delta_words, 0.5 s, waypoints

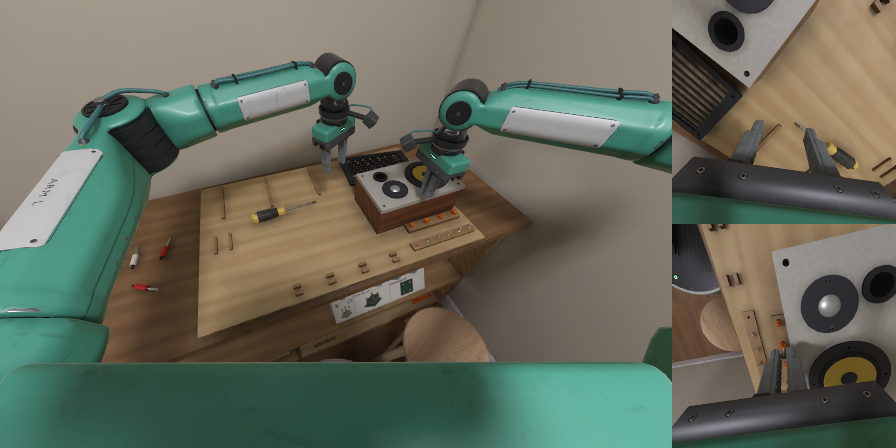R 231 387 425, -1 100 -1, -35 0 94, 8. L -4 371 518, 0 100 0, -62 0 -78, 52. Base. Head 0 50. Camera 539, 0 77 63, 100 0 0

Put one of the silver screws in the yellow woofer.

R right 12 up 6 away 125 ccw 1 close 8 L right 0 B500500500
